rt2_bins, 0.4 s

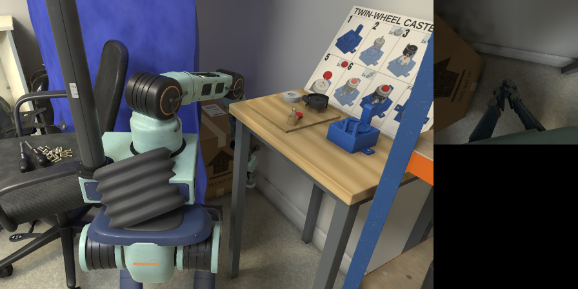R 559 -334 270, 39 -25 -89, -54 -84 0, 6. Base. Camera -733 -148 1250, 85 -1 -52, 0 -100 2

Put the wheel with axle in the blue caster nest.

0 128 128 156 128 128 128 254 128 128 128
